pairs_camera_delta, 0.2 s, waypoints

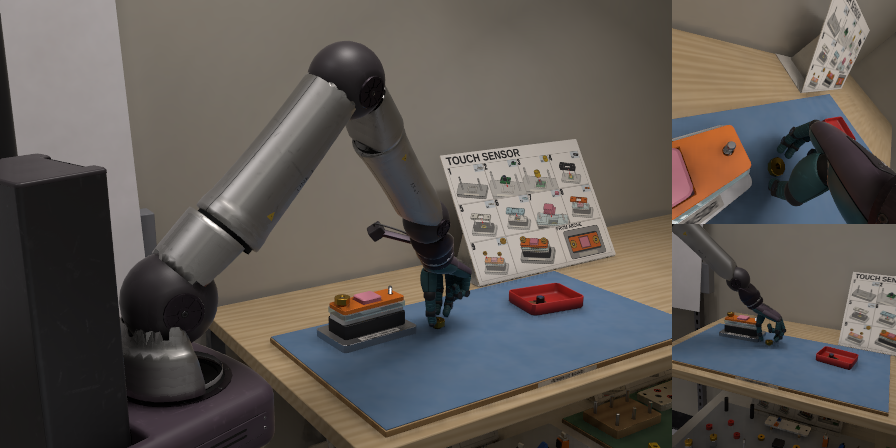R 185 164 1409, 1 96 26, 44 -24 86, 37, tips 15 21 125, 24 72 125, 6 73 126, -10 40 66, -21 39 59. Base. Camera 571, -1 -96 -26

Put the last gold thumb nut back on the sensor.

position x=+0 y=+10 z=+3 rotation rx=+0.0 ry=+0.3 rz=+0.1 grip=-1 thumb thumb_x=+0 thumb_y=+0 thumb_z=+0 index index_x=+0 index_y=+0 index_z=+1 middle middle_x=+0 middle_y=+0 middle_z=+0 ring ring_x=+0 ring_y=+0 ring_z=+0 little little_x=-1 little_y=+0 little_z=-1 | base forward=+0 left=+0 turn_left=+0.0
